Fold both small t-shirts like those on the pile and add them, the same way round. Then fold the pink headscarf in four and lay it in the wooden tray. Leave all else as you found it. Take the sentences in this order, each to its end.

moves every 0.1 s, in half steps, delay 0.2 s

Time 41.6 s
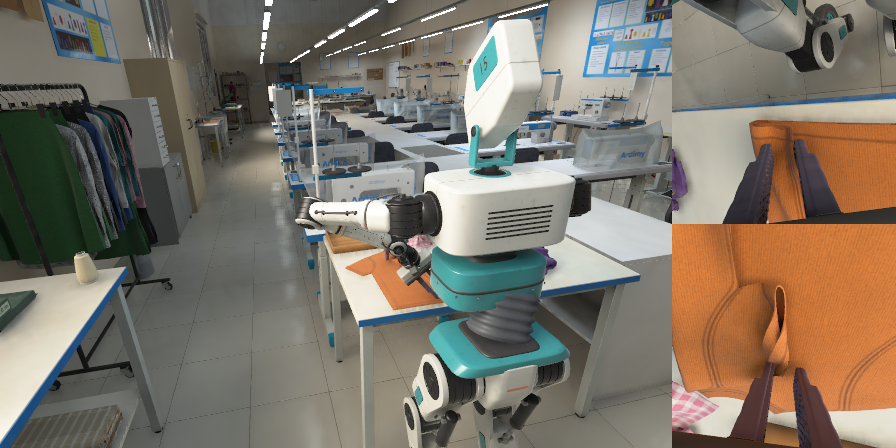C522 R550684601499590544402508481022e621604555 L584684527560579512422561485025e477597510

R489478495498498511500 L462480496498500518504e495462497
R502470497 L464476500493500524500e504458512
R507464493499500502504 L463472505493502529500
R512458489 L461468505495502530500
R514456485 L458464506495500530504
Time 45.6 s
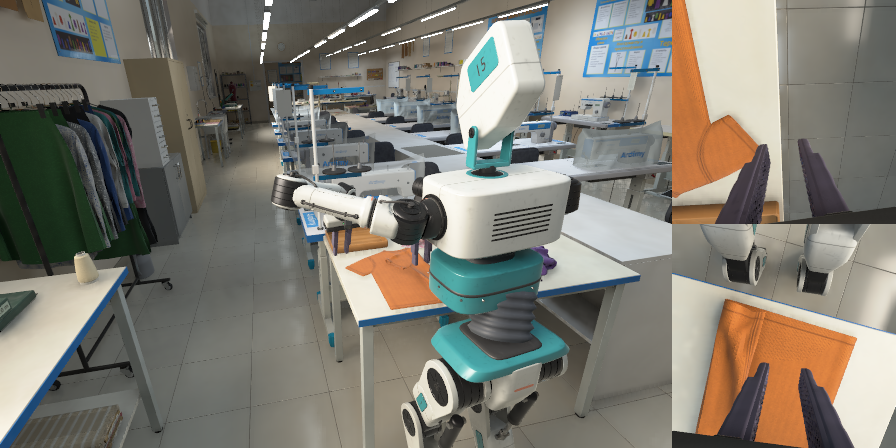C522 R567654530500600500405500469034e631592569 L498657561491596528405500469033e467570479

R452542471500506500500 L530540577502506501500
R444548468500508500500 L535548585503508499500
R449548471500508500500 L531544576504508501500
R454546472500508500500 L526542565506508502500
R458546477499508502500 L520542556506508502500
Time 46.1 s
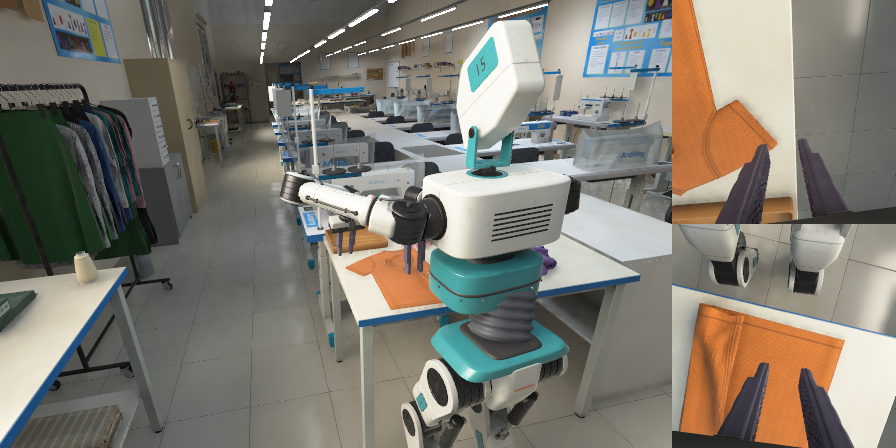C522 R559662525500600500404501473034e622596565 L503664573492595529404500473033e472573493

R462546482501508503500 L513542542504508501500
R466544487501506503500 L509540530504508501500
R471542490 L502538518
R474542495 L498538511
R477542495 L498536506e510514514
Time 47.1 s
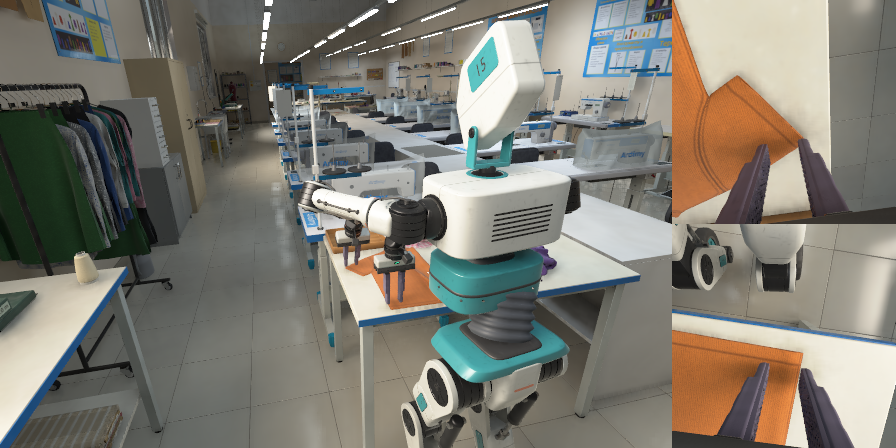C522 R542685518500600500402500480034e607607554 L507684589493594534402500481033e481584508

R500500500
hold
hold
R498506499 L497504501
R496510499 L496508499
R496510499
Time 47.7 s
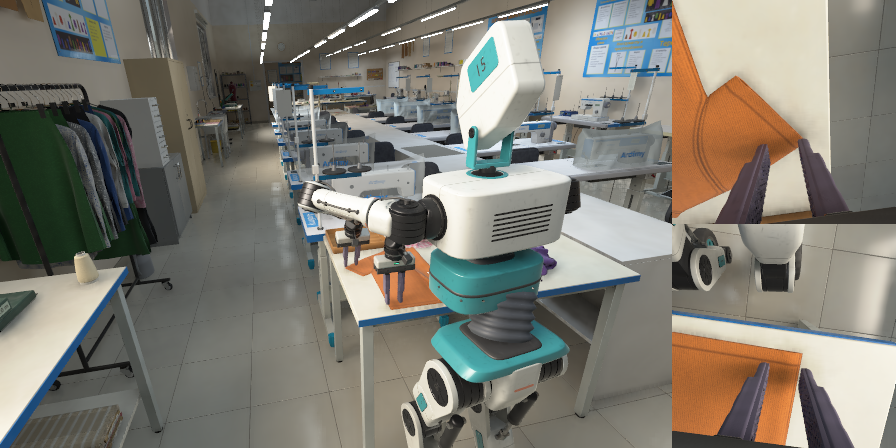C522 R542685518500600500402500481034e607607554 L507684589493594534402500481033e481584508

R498508499 L498504499
R500508500
R500508500 L500504500
R500508500 L500506500
R500508500 L500506500
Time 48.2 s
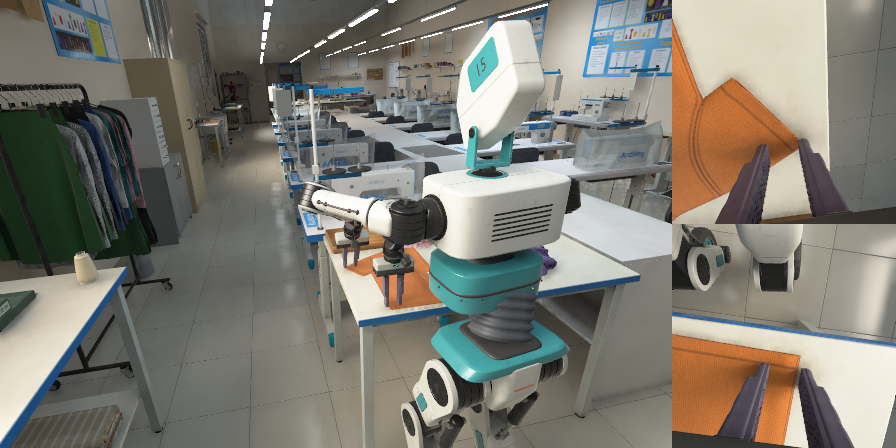C522 R542687518500600500402500481034e607608553 L507685589493594534402500480033e481585508

L500506500
R500508500500500500494 L500506500500500500495
L500506500
L500506500
R500506500
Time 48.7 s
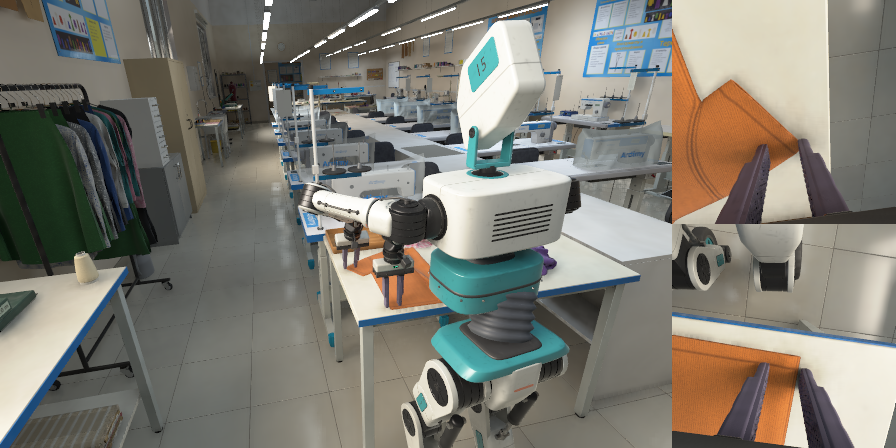C522 R542688518501600500402501481035e606608552 L507687589493594534402500481033e481585508

L500508500
R499506502
R499506502499500502492 L501508498498500499495
R502506501
R503506502499500502497 L503506499500500500494
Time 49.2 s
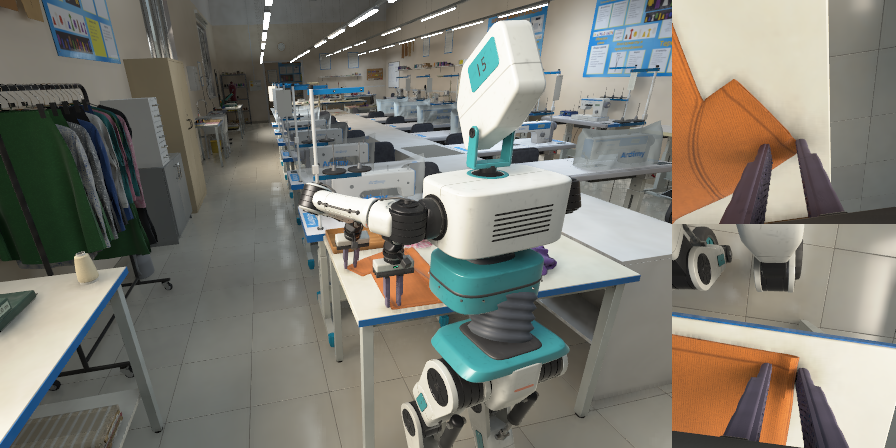C522 R542688518501600500402501481029e606608552 L507687589493594534402500481028e481585508

R503506502 L506508499
R505506503500500500494 L506508499498500499496
L507508500
R505506503500500500497 L506508499498500499495
R508506503 L506508499
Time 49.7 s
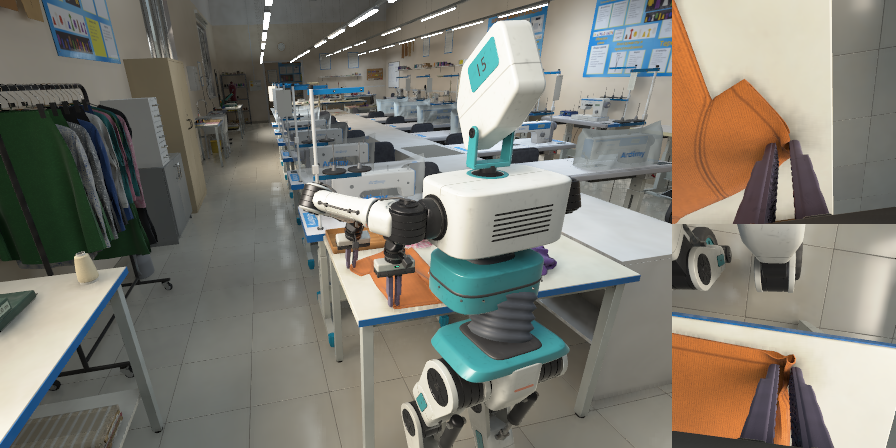C522 R542688518500600500402500481012e607608553 L507687589493594534402500481014e482585509

R506508502500500500497 L506508499500500500497
R506508502 L506508499
R506506502 L506508499
R508506503 L506508499
R508508503 L507508500
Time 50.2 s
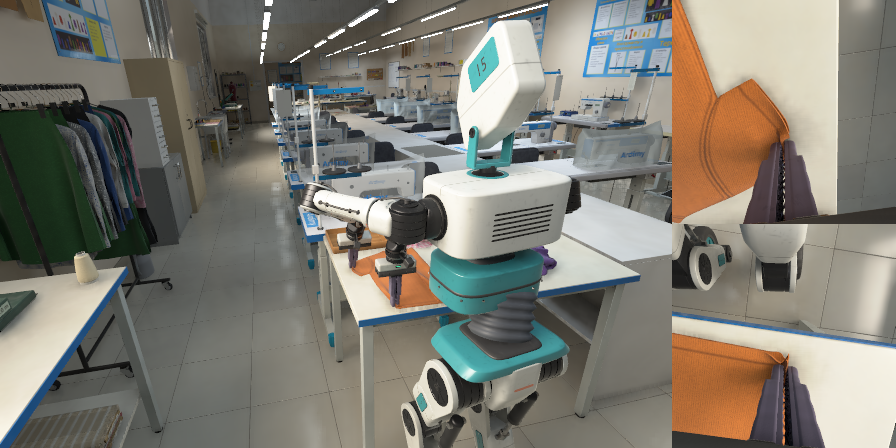C522 R543688518500600500402500480003e608608554 L509687589493594534402500481003e482586509

R508506503 L507508500
L506510499
R505508503
hold
R503506502
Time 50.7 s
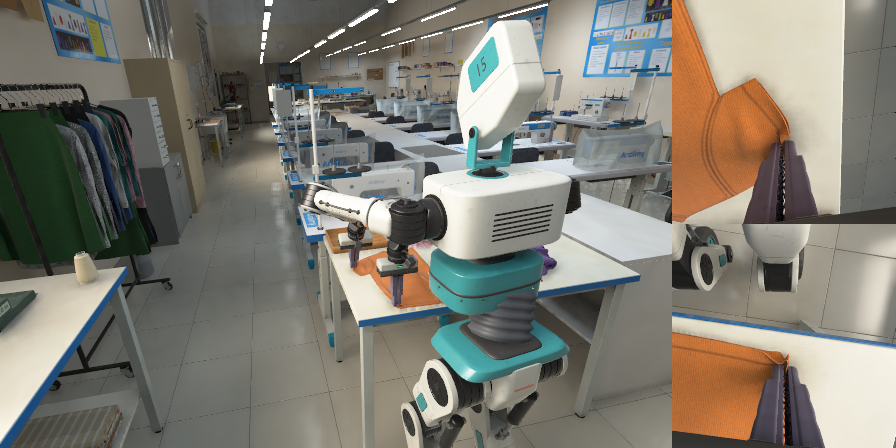C522 R545688518500600500402500481003e609608555 L510687589493594534402500481003e483586510

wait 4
R503498502499500504500 L506484499500500500500
R506488502498500511500 L512460500501500503500
R508480503496500514500 L516446505502500504500
R509480501497500512500 L522448503502500504500
R511482502497500512500 L528454504
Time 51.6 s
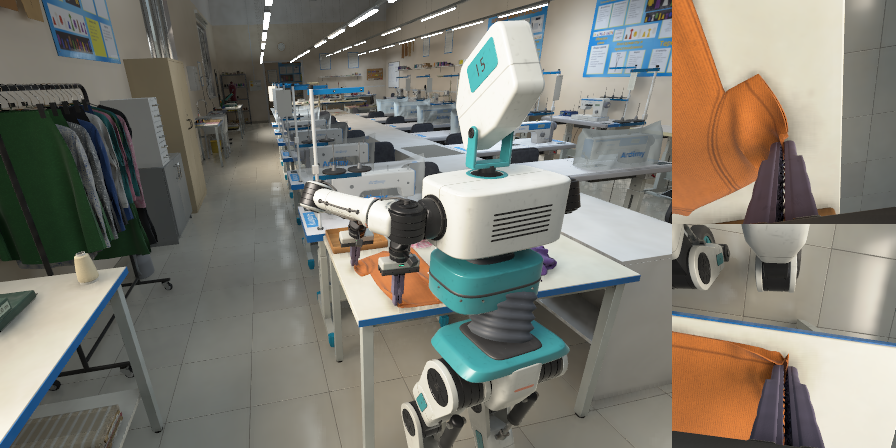C522 R545687519496600499402496481003e612608557 L511683590492593535402499481003e482583510

R513482502498500513500 L535458509501500503500
R515484503500500512500 L541462508502500504500
R517486504498500511500 L545466508502500504500
R517490504496500509500 L547472509502500504500
R519492503498500511500 L548476510
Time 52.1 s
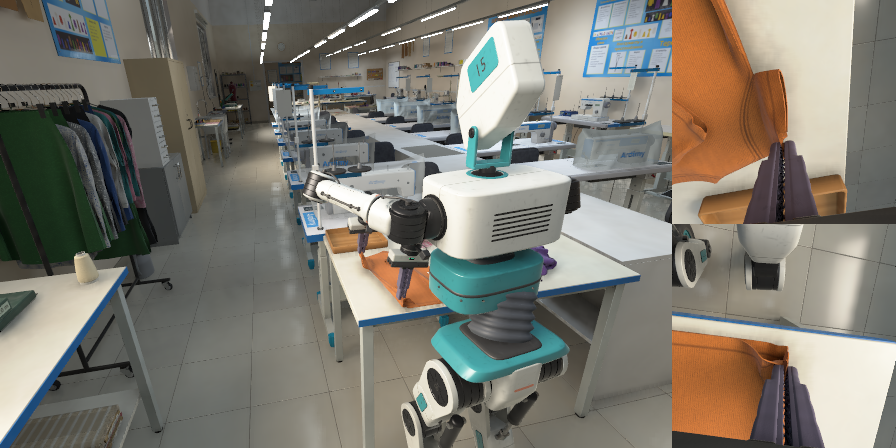C522 R549681519484599497403483481003e621607563 L520670591489592537402496481003e485577512

R519492503498500511500 L551480510502500501500
R519494503498500511500 L551484510503500502500
R521496504498500511500 L553488511502500504500e538486525
R521496504496500509500 L554492512
R521498504497500508500 L553496511501500503500
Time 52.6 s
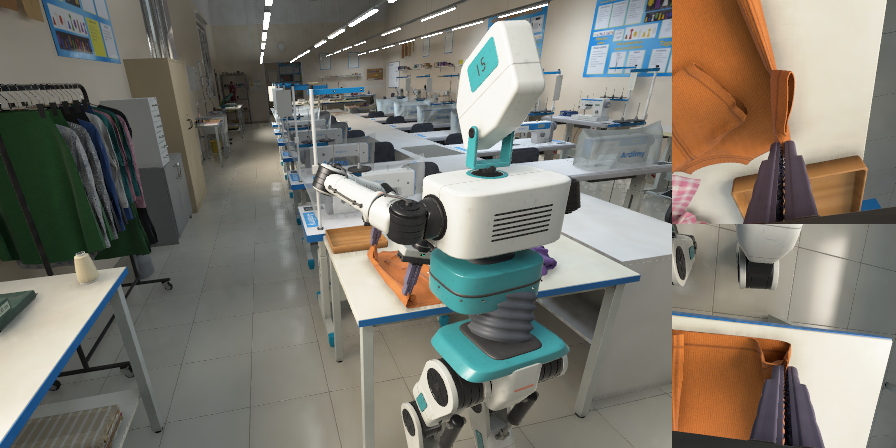C522 R553679520474597495405474481003e633607567 L532664593487592538402494480003e493573518

R519500503498500511500 L554502509502500504500
R519502503498500511500 L556504510
R521502504498500511500 L554506512503500502500
R521504504498500511500 L553512511503500502500
R519504503498500511500 L552516508502502504500
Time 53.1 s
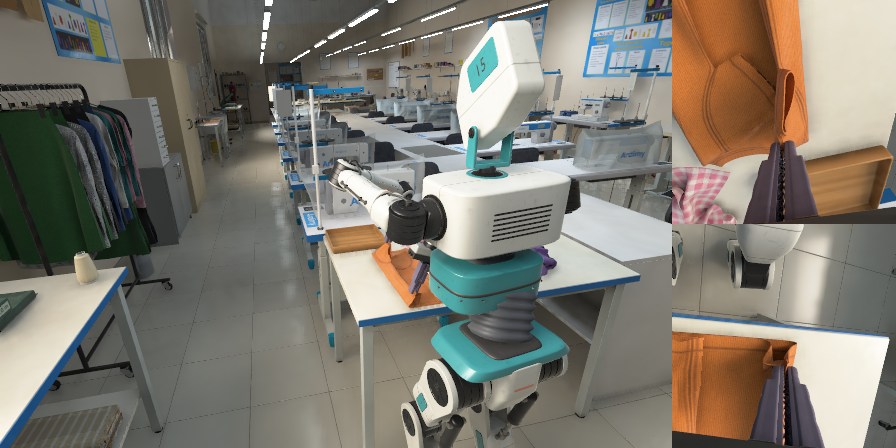C522 R559678521464593493409463482003e645609569 L548663597484590540402491480003e505573526

R519506503498500511500 L551520510502500504500
R519508503498500511500 L548524510503500502500
R517512504498500511500 L545532508503500502500
R515514503497500512500 L541536508502500504500
R512514503497500515500 L534540506502500504500
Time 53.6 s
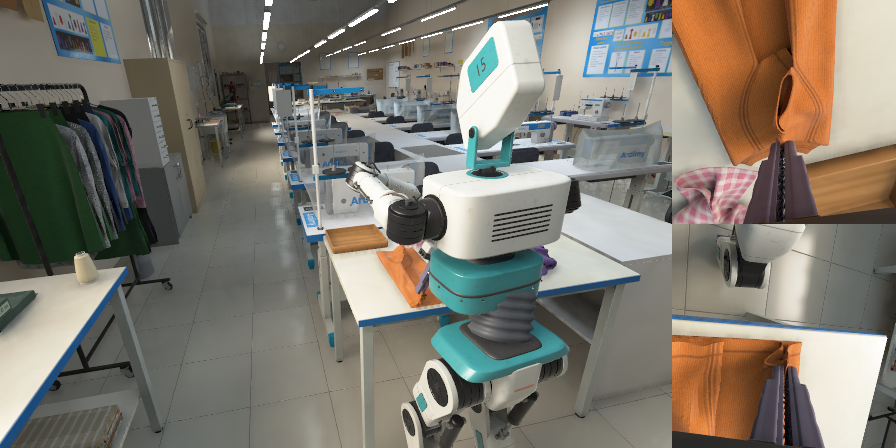C522 R565680522455589491413454483003e658612569 L563668600481589542403489480003e519577532

R511514502497500515500 L530544505503502502500
R509516501498500513500 L521550504503502502500
R507518500497500512500 L512550503504500505500
R503512499497500508500 L507532500
hold
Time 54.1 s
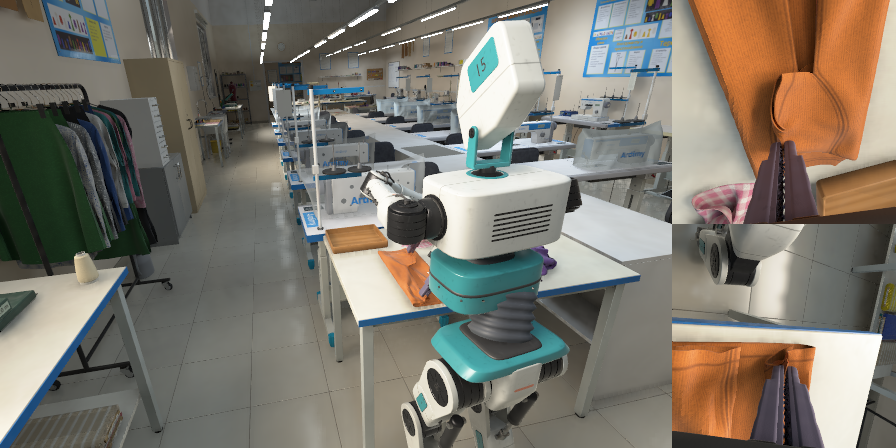C522 R568684523444582489420443484003e672616565 L572679601479587544403486480003e530586535

hold
hold
hold
R504500501
R506500502500500500505 L499500502500500500505
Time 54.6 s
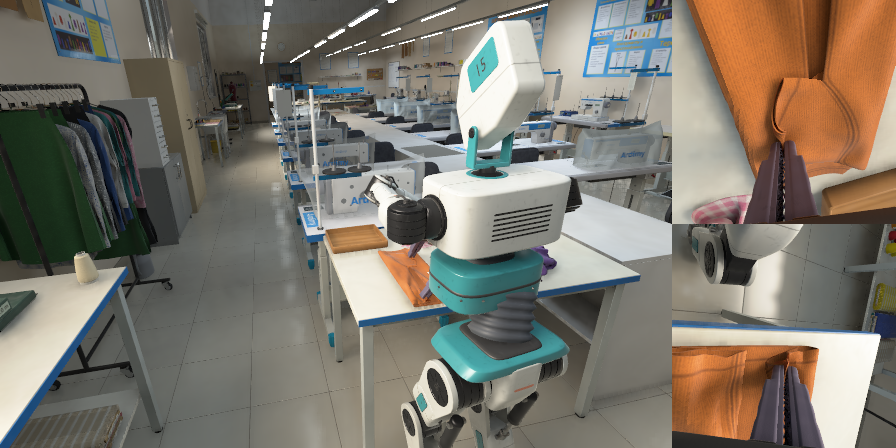C522 R569685523441580488422440485003e675618564 L572683601477587545403485480003e533589535

R506500502
R504500501500500500510 L500500500500500500510
hold
hold
L502502501
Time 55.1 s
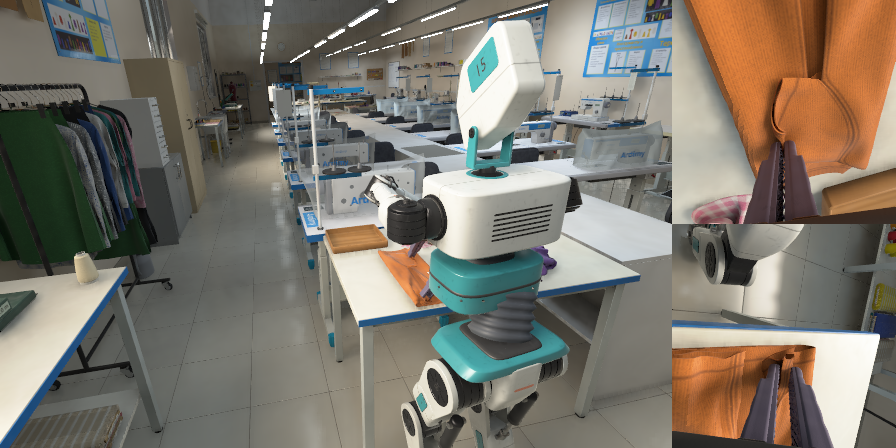C522 R570685523440579488422439485013e676617563 L572683601477587545403485480009e533589535

R502502501500500500507 L502502501500500500507
hold
R506504502501500498504 L504500501499500497503
R512502503 L517498504502500489500
R521498504501500498503 L527494506502500482500
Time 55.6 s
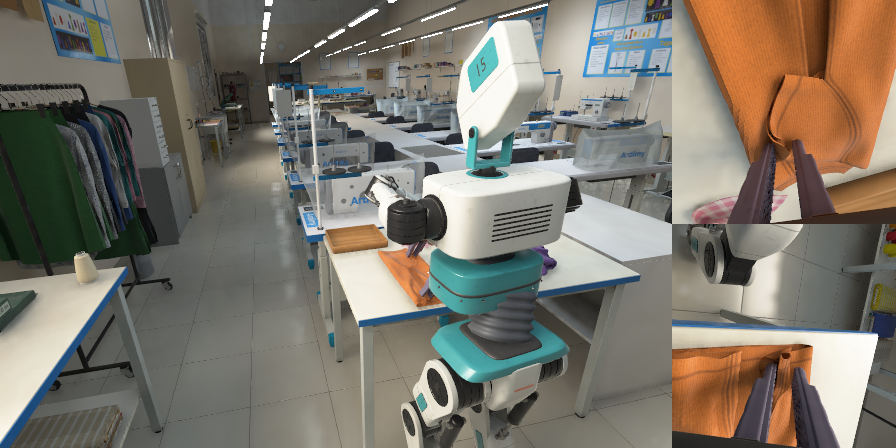C522 R570684523440579488423439485022e677617563 L573683601477587545403485480023e533589535

R532492506 L536490507503500478500
R538486508499500497500 L541486508505500477504
R538478511500500488500 L525480502504500483500
R536472514504500479504 L508472496501500491503
R535466520506500473500e472442527 L495462489
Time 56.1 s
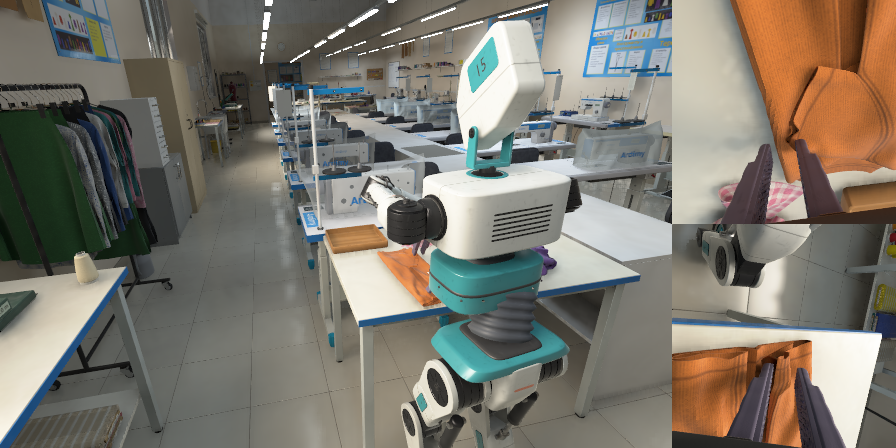C522 R577682525442581489421441485025e683613562 L581681603492588547402503480027e530589535

R535462523505500470500 L490454486
R535462523506500468500 L487452484
R532466521505500470504 L484458480500500500504
R526474515503504473500 L484468477497496498500
R522482510500510478500 L484478477493490496500
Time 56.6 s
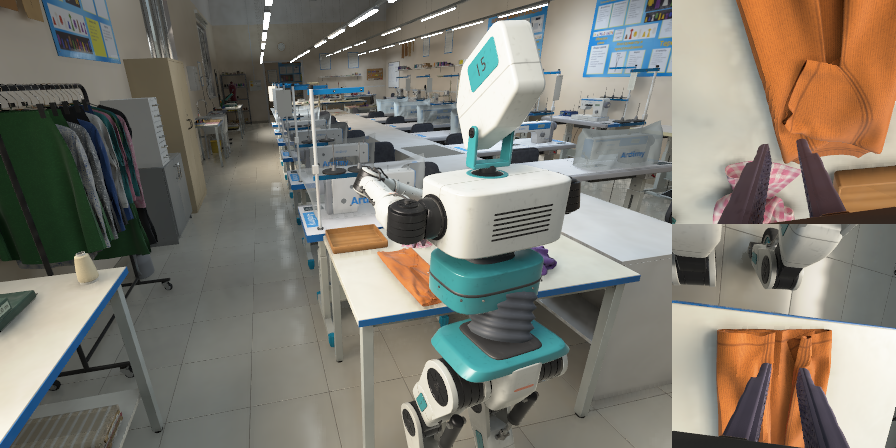C522 R587672531465593493408464482033e678598568 L579669599495588548402505480034e523582533

R517488507495518485500 L478484476489484495500
R512492503493524493503 L474488471484478492500
R511492502492528494500 L468490469483476489500
R512492500492528494500 L464492467483476489504
R509494501492526494500 L459492464483476489500
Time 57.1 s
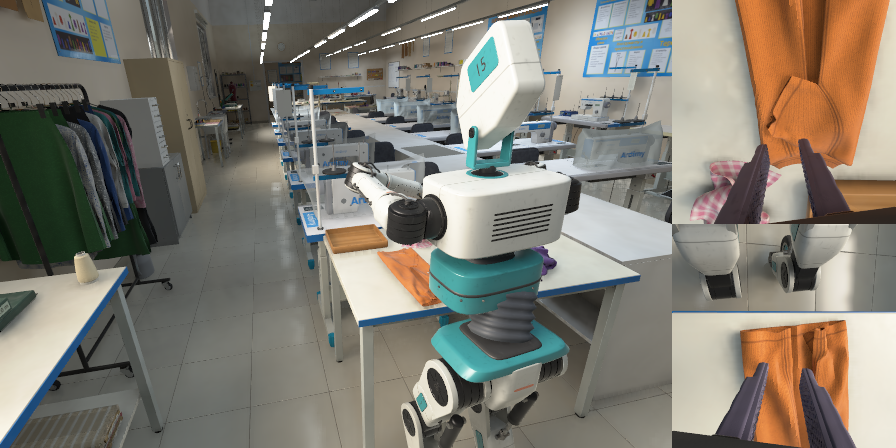C522 R592668533478597494403478498036e673592571 L573664592494592539407508465034e516577531

R511494502492526494500 L458492463484478492505
R512494500492528494500 L457492460484478492500
R510496499492528497504e509494497 L457492460483476489500
R508496498492526497500 L457494460483476489500
R507496500492526494505 L459494456482476491500
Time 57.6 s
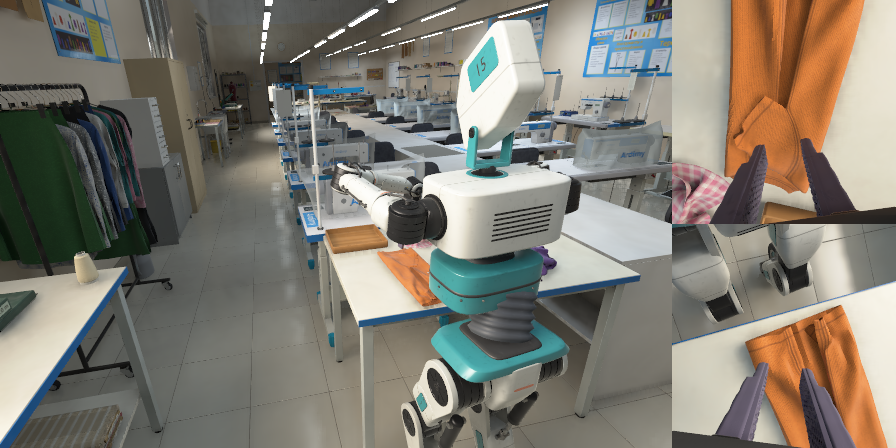C522 R595666533481598492405483525036e676592570 L562662582497597523418510444039e505576526

R507496500492526494500 L462494456482476491503
R506496499492526494506 L465496458483476489500e463496473
R504498498492528494500 L468496457483476489500
R504498498492528494500 L474496456482478491500
R506498499492526494500 L481498456482478491500
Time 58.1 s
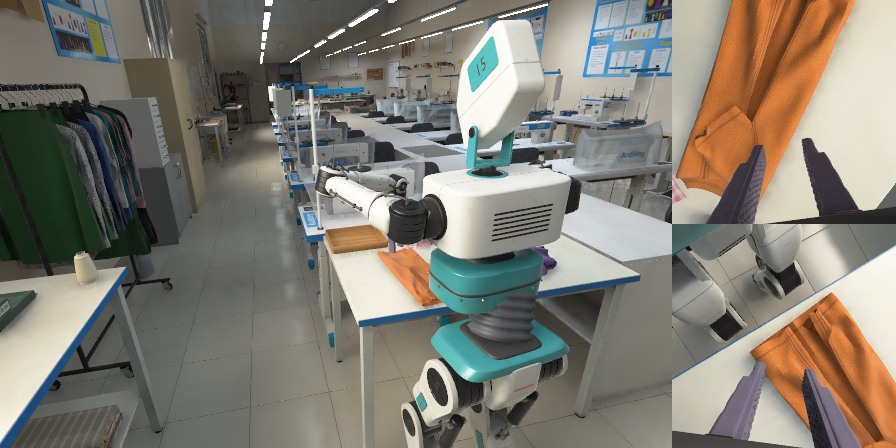C522 R597665533483598489413490547042e677591569 L552660571503600509432509427042e493575519

R504500498492526494500 L488498456485476490503
R502500497492526497500 L497498457485476490500
R501500496494526498503 L505500460486476488500
R498502496496526499500 L509504461491474489500
R495504497496524502500 L512506460496474488500
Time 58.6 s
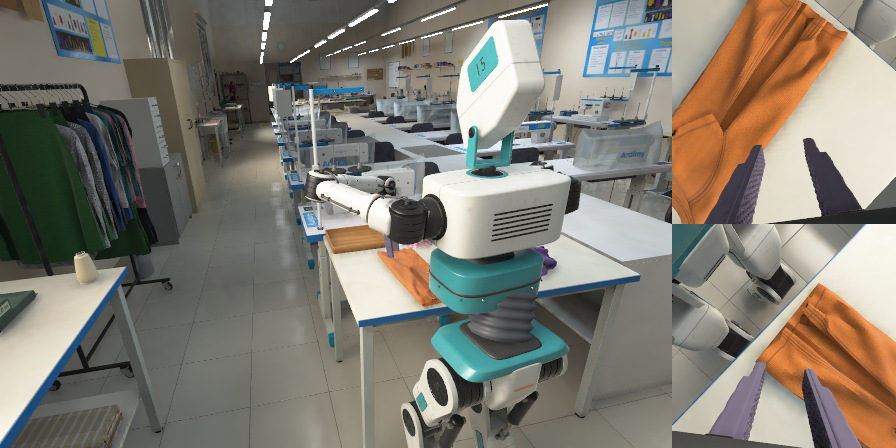C522 R598664532484598486429499571042e679592569 L548659558513599495453502412045e485577512

R494506494498522503500 L514510457499474487500
R494508494501522503500 L516514453497472486500
R491512492498524503500 L520518448496472488500
R489514491498524503500e497510501 L522520448498474489500e476508467
R489516491498524503500 L524524446499474487500e477508466
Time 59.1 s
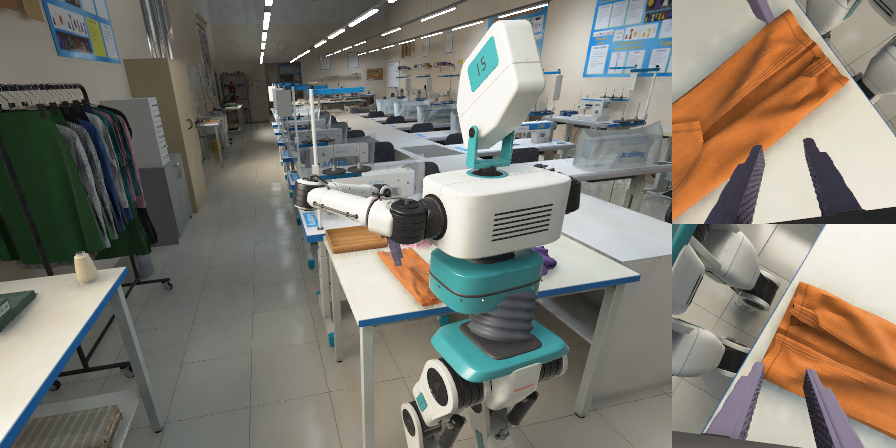C522 R597666531480597488445499584045e680595568 L551661547525597496475503403045e477580503

R489516488498522503500 L525526444497472486500e475518462
R486518488499522504500 L527528444497472486500
R486520488501524503500 L530530443499472487500
R484520487499524502500 L534530441499472487500
R486520488498522503500 L535530444496476488500
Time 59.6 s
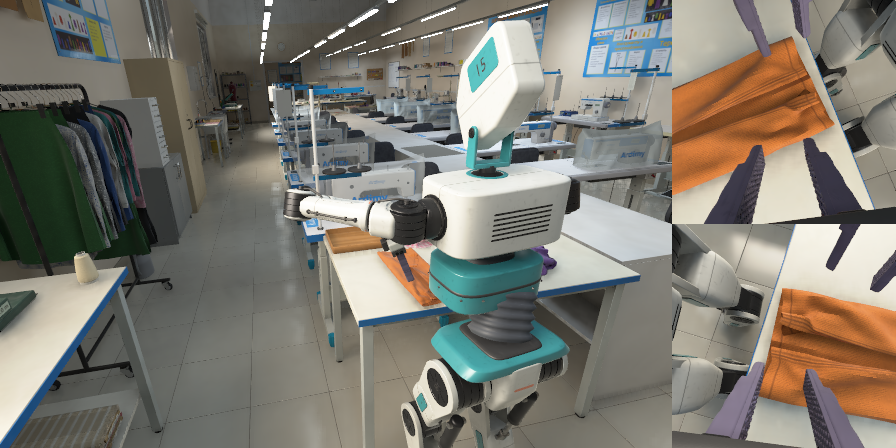C522 R594670528474596491466500594045e678600568 L558668532536593503502502400045e471584494

R492512494499514502500 L522516467498486492500
L509504489499494497500
R498500499
hold
R503502499 L501504498
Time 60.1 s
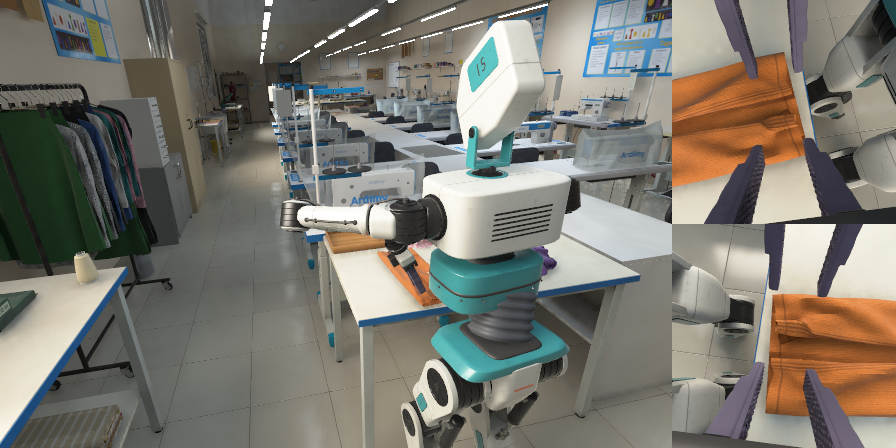C522 R591674526472596495481500598045e674605568 L565674521543590509520500402045e469591489

R519510503505496496500 L515512495502498504500
R534520506507492493500 L530520494504494505500
R533528508508492491500 L532526495507492504500e521526538
R524532507508492491500 L522530495507492504500e518532527
R512536503504494493500 L509534497e516532513
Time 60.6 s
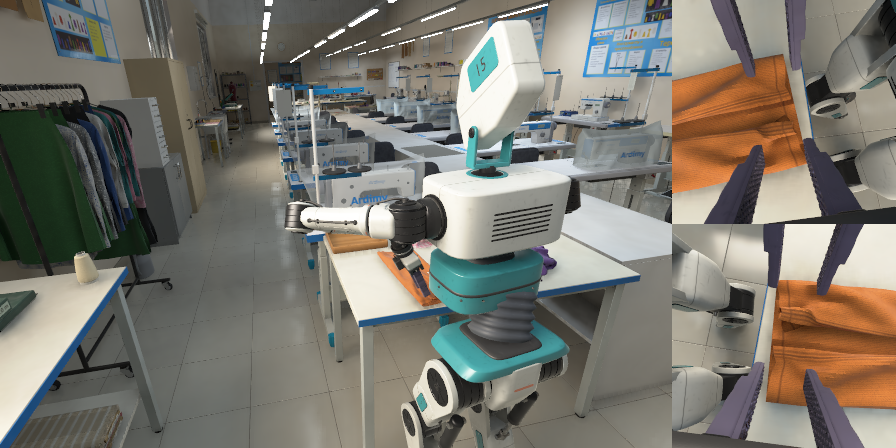C522 R596677527475597497477497597045e676605568 L569677521540591512522503403045e471594493

R504536501502498497500 L502536501502498501500
R501522498 L500524500
R500508500
hold
hold
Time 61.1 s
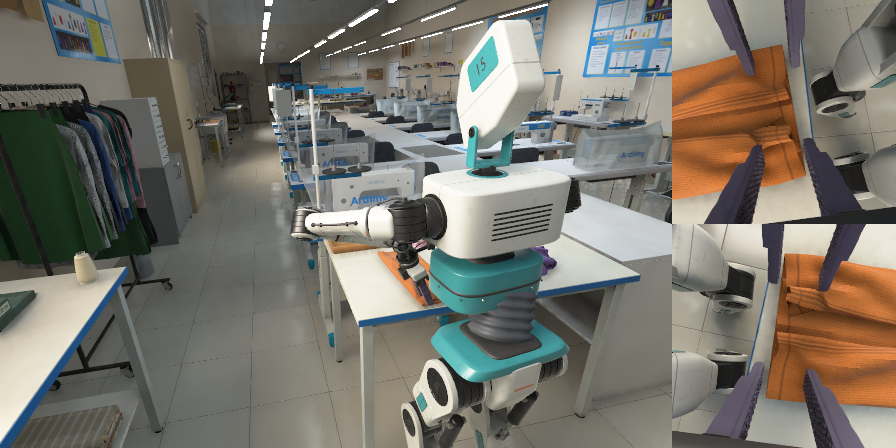C522 R598685527479598499474495596045e675609567 L571685520538591515525506403045e475601497

hold
R499504502 L499504502
R501508503 L500506500
R502508501 L500504500
R500506500 L500502500
R500504500 L500502500
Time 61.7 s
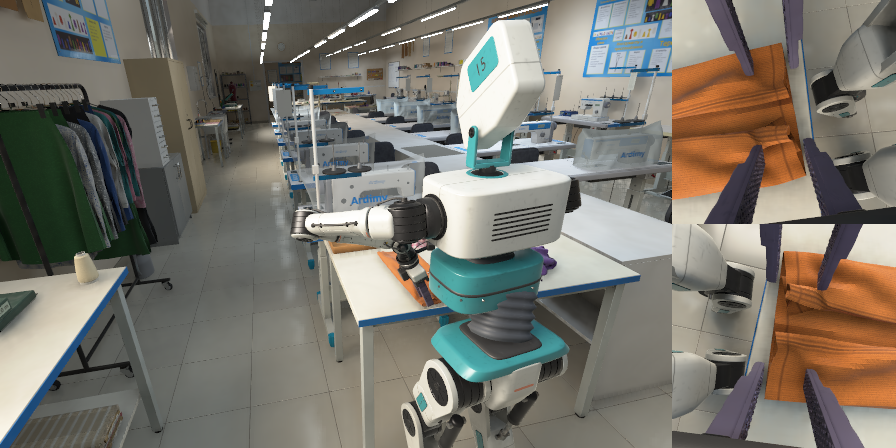C522 R598686527479598500474495596045e676609566 L571685520538591515525506403045e475602497

R500504500 L500504500
R500504500 L500506500
R500504500500500500494 L500506500500500500494
R500504500 L500506500
hold
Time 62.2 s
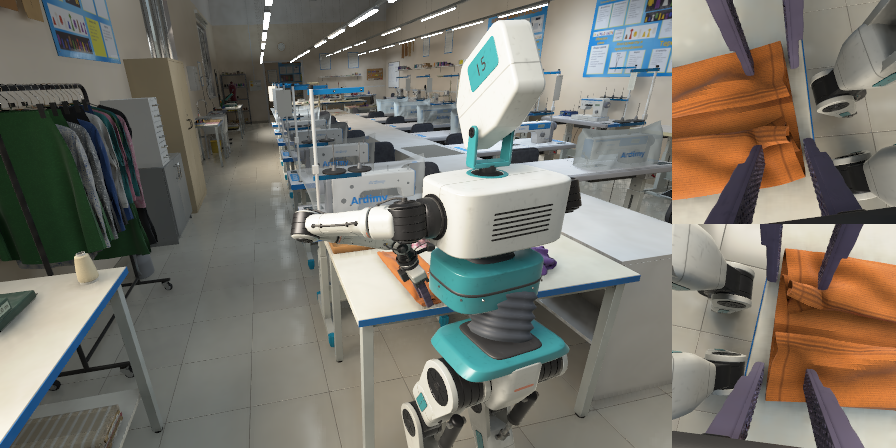C522 R598687527479598500474495596046e676610566 L571686520538591515525506403045e475602497

L500504500500500500490
R501504498 L501504498500500500490
L501506498499500502504
R501506498
hold
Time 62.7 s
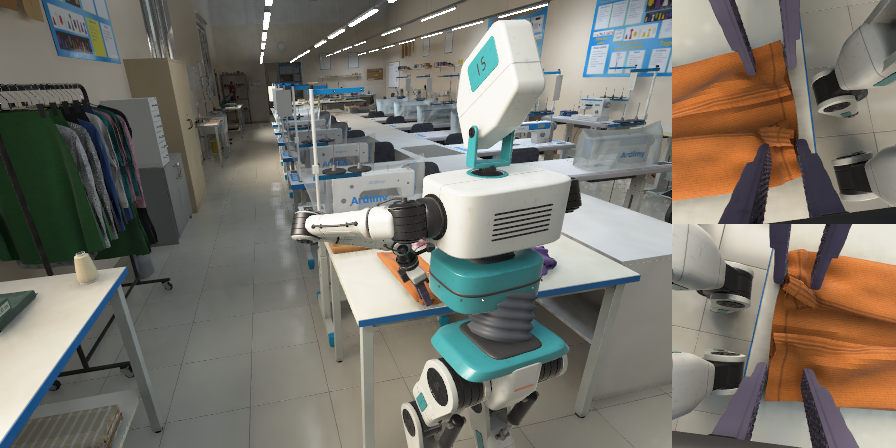C522 R598687528479598500474494596040e676610566 L571687520538591516525507403029e475603496

R501504498 L501506498498500499500
hold
hold
hold
L499506497
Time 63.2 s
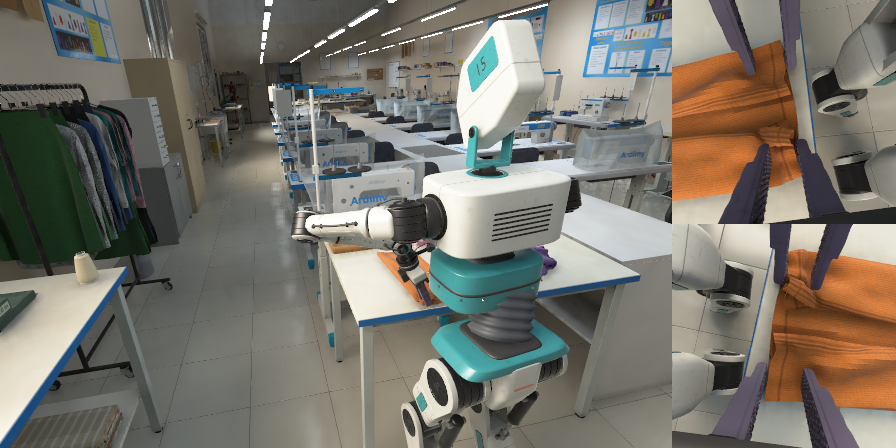C522 R598687528479598500474494596040e676610566 L571687520538591516525506403029e475603497

R501506498
hold
R501504498
hold
hold
L502504494
hold
R501506498 L501506496
L501506496
R501504498
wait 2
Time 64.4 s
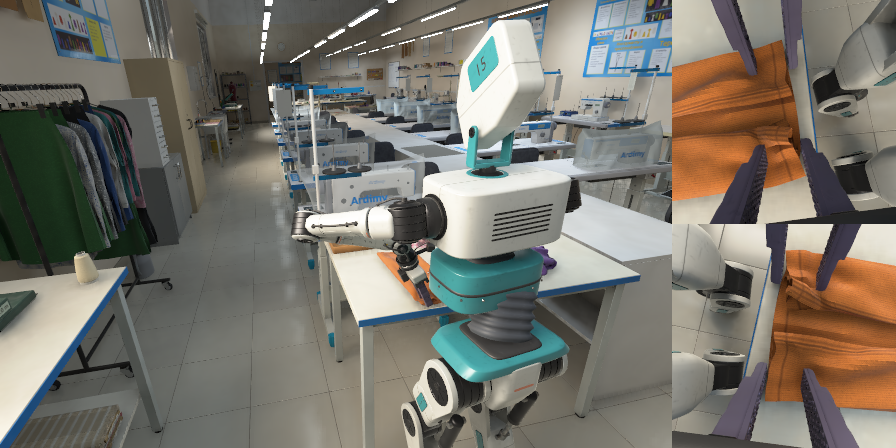C522 R598687528479598500474494596040e676610566 L571687521538591516525506403039e475602497

R501506498
hold
hold
hold
hold
R501504498
hold
hold
R501506498
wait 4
R501504498
hold
hold
R501506498
hold
hold
L501508496
hold
R501504498 L501506496
hold
R501506498
hold
R501506498498500499490 L501506496500500500492
R500506500498500499490 L499506497
R501504503498500499490 L500506500497500501490
R499506504498500499490 L499506502
R499506504498500499490 L498506506500500500490
R500506507498500499490 L498506503500500500490
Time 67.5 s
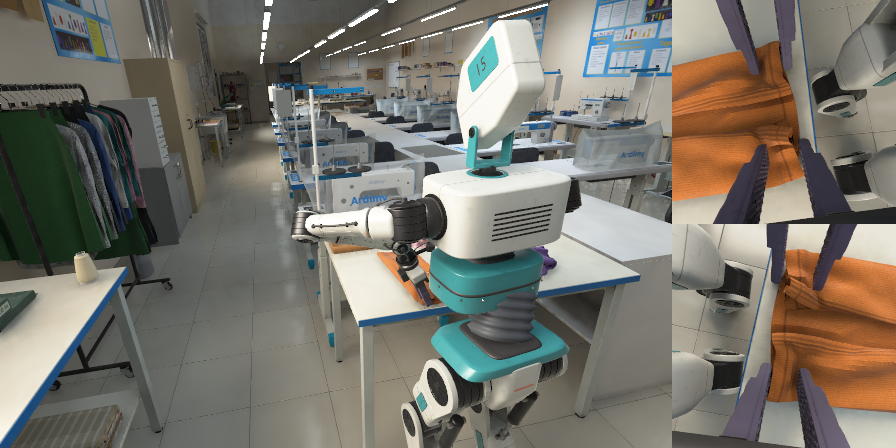C522 R598687528479598500474494596030e676610566 L571687521538591516525506403029e475602497

R499506509498500499490 L497506505499500502490
R499506509 L497508505
R498504506 L497508505497500501494
R499506504498502499490 L496506507
R498506506500500500490 L497508505500498500497
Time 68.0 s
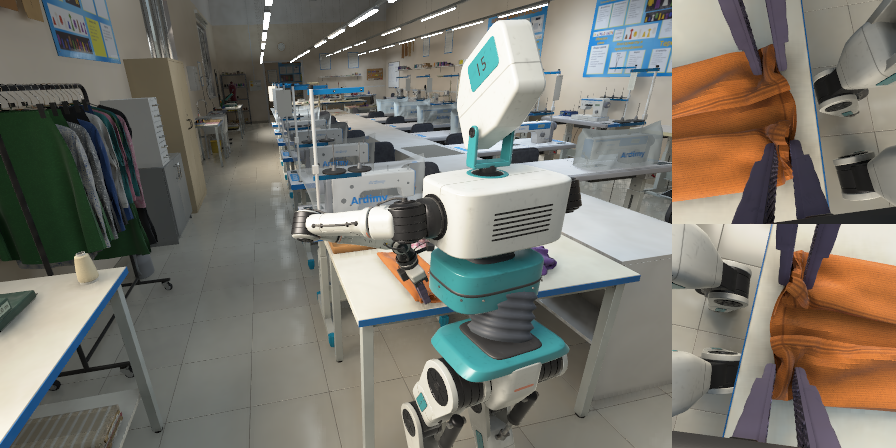C522 R597687529479598500474494596020e676609566 L571687522538591516525506403010e475602497

R499506504500500500496 L496508507
R500506507500500500495 L497506505499500502500
R500506507 L496506507
R500504507 L496506507
R499504509 L494506508499500502490
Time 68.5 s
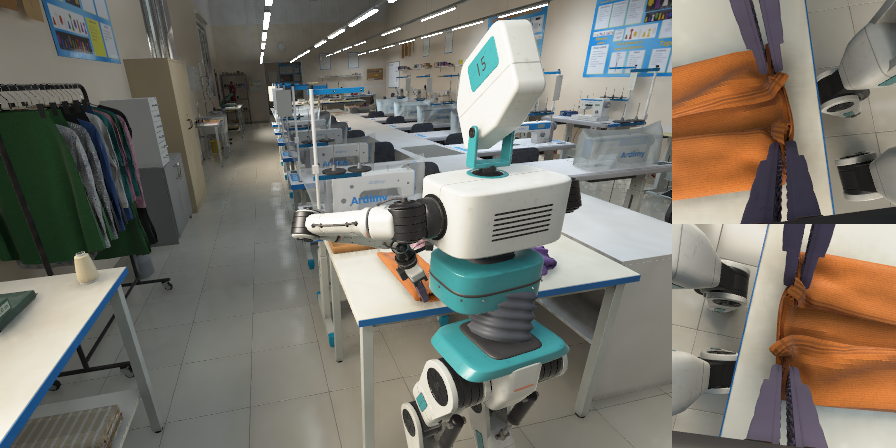C522 R597687531479598500474494596006e676609566 L571686523538591516525506403006e475602497

L496506509
R499506504
hold
hold
R498476506 L497478505
R498448511 L494450508
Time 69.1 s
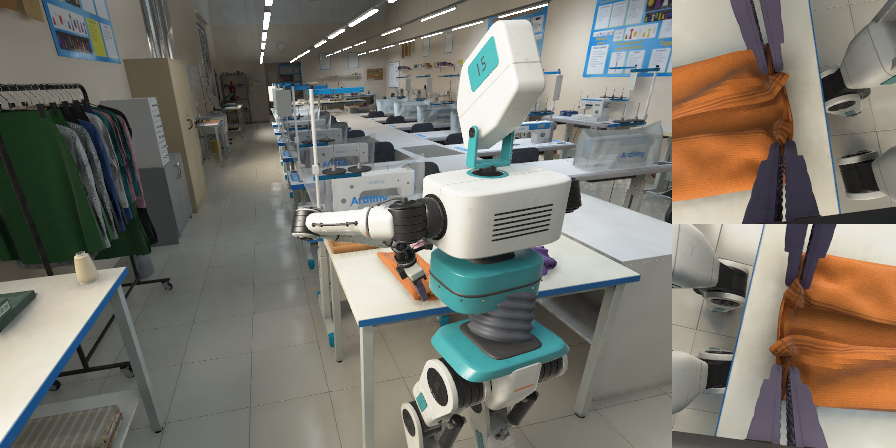C522 R597687532479598500474494596006e676609566 L570686525538591515525506403004e475601498

R496436514 L496438514
R495438518 L496438517
R492442526 L492442526
R492444533 L492444533e496452502
R491448539 L491448539
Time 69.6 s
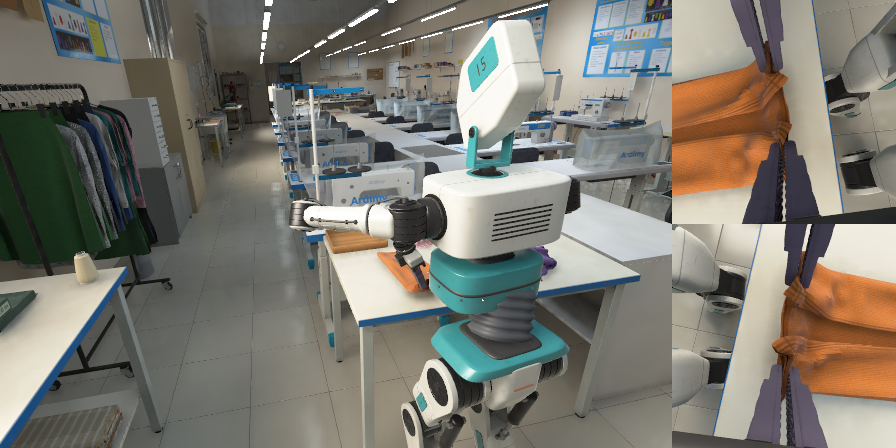C522 R596676534479598500474494596006e677601568 L569676527538591516525506403004e474593498

R489452543 L490452544
R486456546 L489456546
R487460549 L487460549
R486466553e499474502 L486464553
R486470558e499476502 L484468557
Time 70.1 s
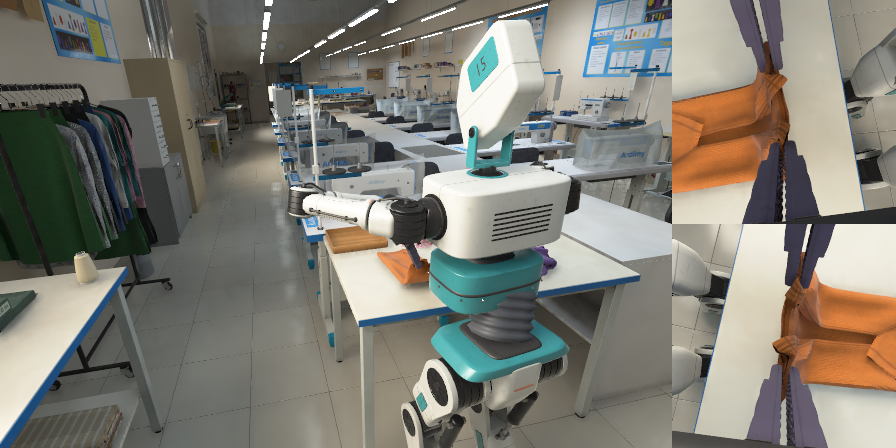C522 R593660546479598500474495596006e679592569 L566660538538591515525506403004e474583498

R486474558 L483474558
R485478559 L485478559
R484482561 L484484561
R483484563 L484486564
R484490564 L483490563501498498500e516496520
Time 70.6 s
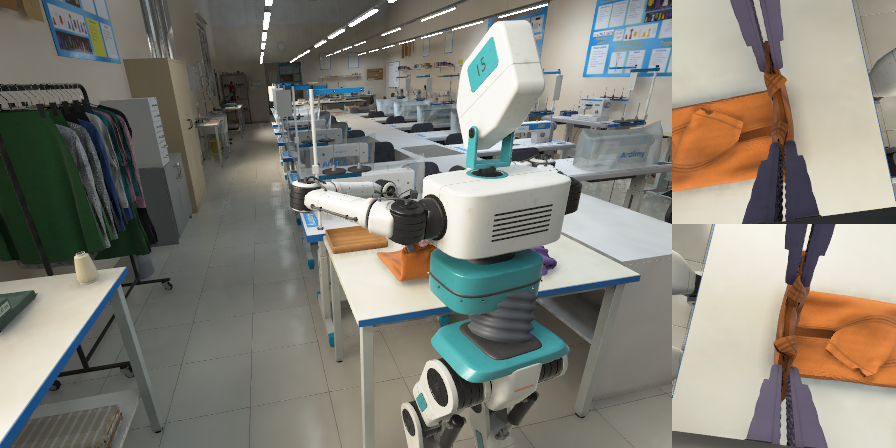C522 R589652561479598499474495596006e678587569 L562652554538591515525505403004e476580501

R484496564 L484496561
R483500563 L483502563
R483504563 L484506564
R484508564 L484508564
R484510564 L484510564
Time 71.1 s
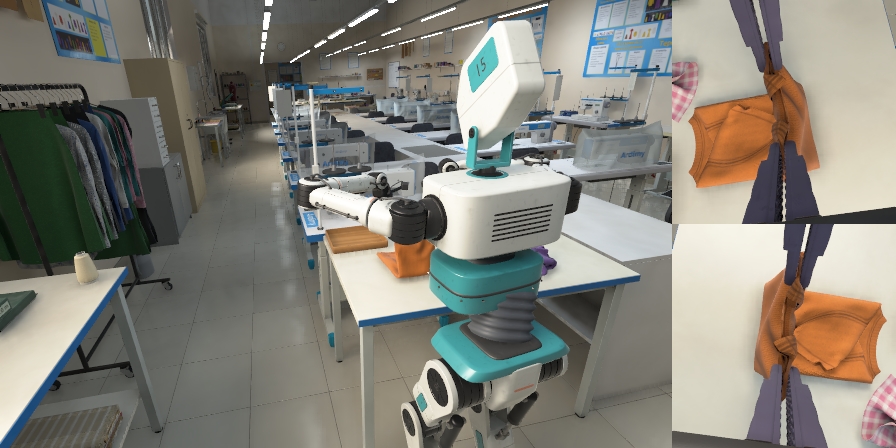C522 R584649579479598499474495596006e673586571 L557649571539591515525505403004e480580507

R484516561 L483516563
R485522559 L482522560
R486528558 L486526558
R484530557 L485532555
R486536553 L486536553
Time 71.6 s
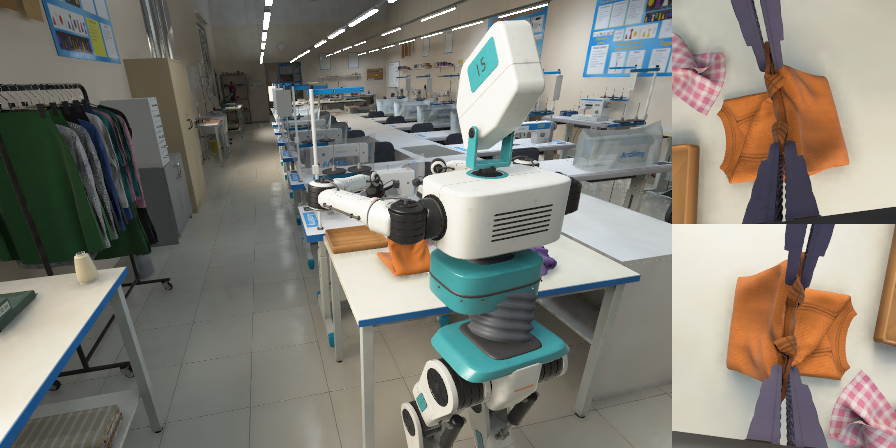C522 R580652594479598499473495596006e665589572 L553653587539591515525505403004e487585515

R489542550 L486540551
R489546546 L488546547
R490550541 L490552541
R491554535 L491556532
R492558526 L492558526
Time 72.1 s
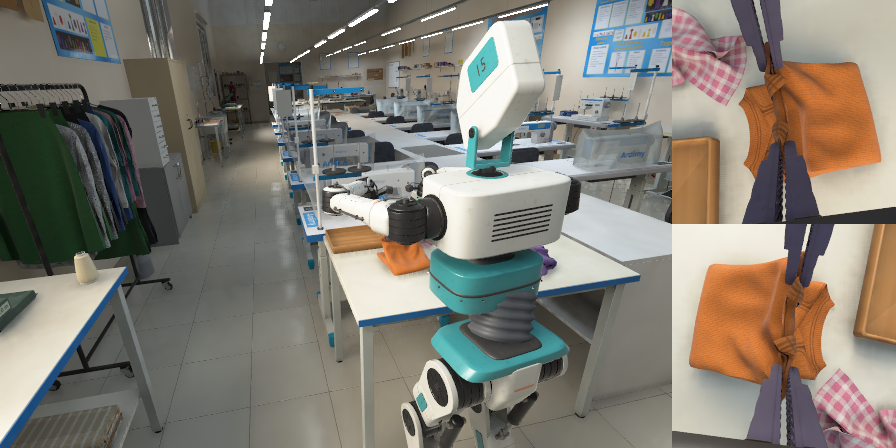C522 R576664610479598499474495596006e655594573 L549664603539591515525505403004e498592523

R495562518 L494562520
R497560512 L496560514
R498536506 L498536506
L499512502
R500500500 L500500500
